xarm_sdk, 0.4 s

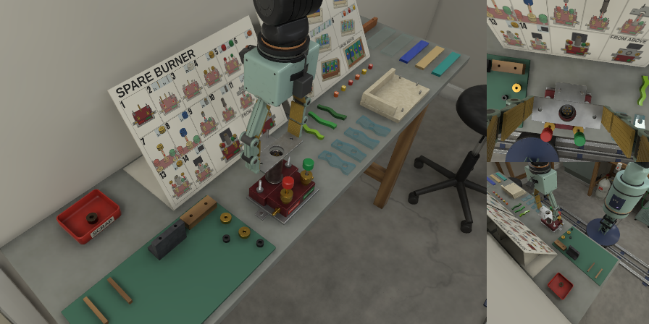R 780 -219 135, 0 0 -100, 0 -100 0, 131. Camera 408 293 753, 46 -51 -73, -74 -67 0
arm.set_servo_cartesian([779.9, -219.1, 135.0, 180.0, 0.0, -0.1])
arm.set_gripper_position(632)

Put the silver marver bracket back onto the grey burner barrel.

arm.set_servo_cartesian([780.1, -218.6, 130.1, 180.1, -0.1, 0.0])
arm.set_gripper_position(587)
